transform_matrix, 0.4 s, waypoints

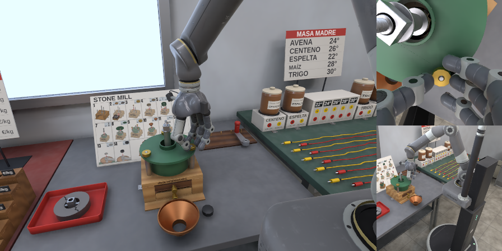R 486 233 188, -1 0 -100, 55 -83 -1, 21, tips 0 -19 174, 30 13 176, 0 25 179, -30 13 175. Base. Camera -80 323 533, 89 -13 -44, -16 -99 -3
matrix: 0.833 0.553 -0.007 0.486 0.553 -0.833 0.003 0.233 -0.005 -0.006 -1.000 0.188; gripper: 0.021; thumb: 0.000 -0.019 0.174; index: 0.030 0.013 0.176; middle: 0.000 0.025 0.179; ring: -0.030 0.013 0.175
base: 0.000 0.000 0.000

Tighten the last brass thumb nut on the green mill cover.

matrix: 0.874 0.487 -0.001 0.491 0.487 -0.874 0.000 0.232 -0.001 0.000 -1.000 0.185; gripper: 0.027; thumb: 0.000 -0.023 0.174; index: 0.030 0.014 0.174; middle: 0.000 0.030 0.178; ring: -0.030 0.015 0.174
